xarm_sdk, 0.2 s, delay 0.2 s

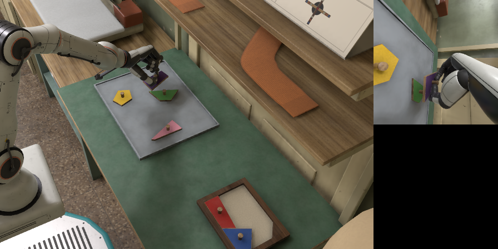R 704 256 879, 56 -38 -74, 57 82 2, 2, tips 24 47 155, 26 79 157, 9 62 102, -14 57 90, -30 56 82. Camera 197 -929 1980, 32 60 -73, 88 -47 0
arm.set_servo_cartesian([703.7, 255.7, 878.8, 178.8, 42.3, 144.2])
arm.set_gripper_position(14)
arm.move_thumb(24.5, 46.9, 154.8)
arm.move_index(26.1, 79.1, 157.2)
arm.move_middle(9.4, 61.7, 101.6)
arm.move_ring(-14.2, 57.3, 90.3)
arm.move_little(-30.1, 55.6, 81.5)

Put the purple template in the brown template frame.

arm.set_servo_cartesian([703.0, 153.8, 876.7, 179.9, 42.1, 142.5])
arm.set_gripper_position(0)
arm.move_thumb(24.6, 48.3, 154.0)
arm.move_index(26.4, 77.2, 156.4)
arm.move_middle(9.3, 61.6, 101.9)
arm.move_ring(-14.3, 57.5, 90.1)
arm.move_little(-29.8, 55.5, 81.9)
